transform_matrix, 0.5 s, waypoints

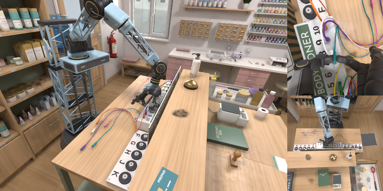R 755 -21 82, -2 -31 -95, -100 7 0, 4, tips 0 -15 158, 30 108 169, 0 12 160, -30 113 167. Camera 1168 -727 682, -46 72 -52, 83 56 4
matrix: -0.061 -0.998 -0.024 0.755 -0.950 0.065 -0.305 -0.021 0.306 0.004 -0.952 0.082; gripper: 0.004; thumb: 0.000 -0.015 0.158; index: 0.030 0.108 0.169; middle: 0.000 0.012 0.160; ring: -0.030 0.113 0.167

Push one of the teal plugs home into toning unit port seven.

matrix: -0.062 -0.998 -0.022 0.754 -0.949 0.065 -0.309 -0.017 0.310 0.002 -0.951 0.092; gripper: 0.000; thumb: 0.000 -0.008 0.154; index: 0.030 0.097 0.175; middle: 0.000 0.001 0.154; ring: -0.030 0.105 0.172
